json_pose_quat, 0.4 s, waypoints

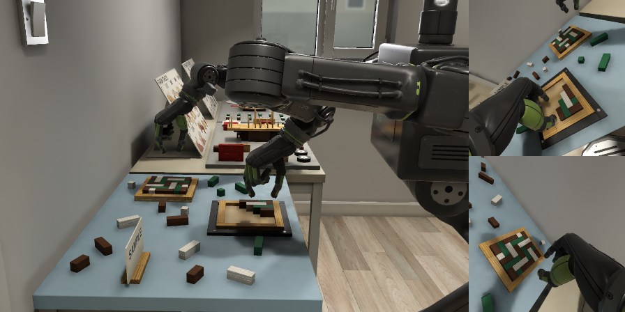R 614 -212 104, -1 0 -100, 88 47 0, 15, tips 15 26 124, 16 68 125, 6 43 74, -10 40 66, -21 39 60. L 351 -5 68, 0 0 -100, -100 -7 0, 20, tips 15 -22 124, 15 -71 125, 6 -43 72, -10 -40 63, -22 -40 56. Base. Camera 318 912 419, 10 -95 -28, -99 -11 1
{"right": {"position": [0.614, -0.212, 0.104], "rotation": [0.003, -0.516, -0.857, 0.000], "gripper": 0.015, "thumb": [0.015, 0.026, 0.124], "index": [0.016, 0.068, 0.125], "middle": [0.006, 0.043, 0.074], "ring": [-0.010, 0.040, 0.066], "little": [-0.021, 0.039, 0.060]}, "left": {"position": [0.351, -0.005, 0.068], "rotation": [0.001, -0.731, 0.682, 0.000], "gripper": 0.020, "thumb": [0.015, -0.022, 0.124], "index": [0.015, -0.071, 0.125], "middle": [0.006, -0.043, 0.072], "ring": [-0.010, -0.040, 0.063], "little": [-0.022, -0.040, 0.056]}, "base": [0.000, 0.000, 0.000]}

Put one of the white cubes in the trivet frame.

{"right": {"position": [0.685, -0.177, 0.067], "rotation": [0.002, -0.733, -0.681, 0.001], "thumb": [0.015, 0.025, 0.124], "index": [0.015, 0.069, 0.126], "middle": [0.006, 0.044, 0.074], "little": [-0.021, 0.039, 0.059]}, "left": {"position": [0.413, 0.044, 0.121], "rotation": [0.001, -0.708, 0.706, 0.000], "index": [0.016, -0.071, 0.125], "middle": [0.006, -0.043, 0.074], "ring": [-0.010, -0.040, 0.065], "little": [-0.022, -0.039, 0.059]}}
